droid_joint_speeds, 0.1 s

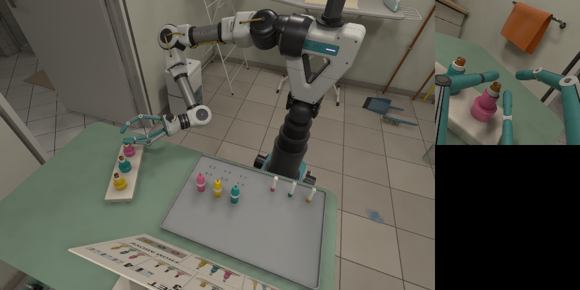R joints 56 77 -104 121 -35 -95 -141, 544 -506 98, 78 -62 -5, -62 -78 -2, 30, tips 0 -22 199, 18 11 199, -19 11 200. Torso joints 270. Base. Camera 912 95 704, -60 -35 -72, -51 86 1

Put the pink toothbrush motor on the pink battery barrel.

[0.08, 0.14, 0.06, 0.18, 0.09, 0.13, -0.07, 0.82, 0.000, 0.000, 0.000, 0.018, 0.010, 0.000, -0.014, 0.010, 0.000, 0.000, 0.000, 0.000, 0.00]
